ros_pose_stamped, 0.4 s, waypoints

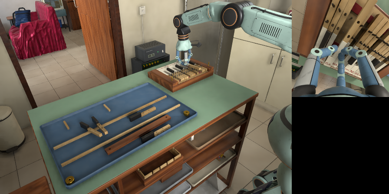R 673 -58 888, -8 -7 -99, 1 100 -7, 7, tips 0 -16 147, 5 7 144, -7 7 144. Base. Camera -158 784 1415, 70 -46 -55, -57 -82 -5
pose: {position: {x: 0.6727, y: -0.0577, z: 0.8876}, orientation: {x: -0.005, y: -0.998, z: 0.036, w: 0.042}}
gripper: {position: 0.0070}
thumb: {thumb_x: 0.0000, thumb_y: -0.0161, thumb_z: 0.1468}
index: {index_x: 0.0054, index_y: 0.0070, index_z: 0.1441}
middle: {middle_x: -0.0065, middle_y: 0.0071, middle_z: 0.1436}
base: {forward: 0.0000, left: 0.0000, turn_left: 0.000}

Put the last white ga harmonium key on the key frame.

pose: {position: {x: 0.6728, y: -0.0578, z: 0.8920}, orientation: {x: -0.005, y: -0.999, z: 0.035, w: 0.041}}
gripper: {position: 0.0121}
thumb: {thumb_x: 0.0000, thumb_y: -0.0196, thumb_z: 0.1470}
index: {index_x: 0.0085, index_y: 0.0090, index_z: 0.1442}
middle: {middle_x: -0.0098, middle_y: 0.0092, middle_z: 0.1436}
base: {forward: 0.0000, left: 0.0001, turn_left: 0.000}
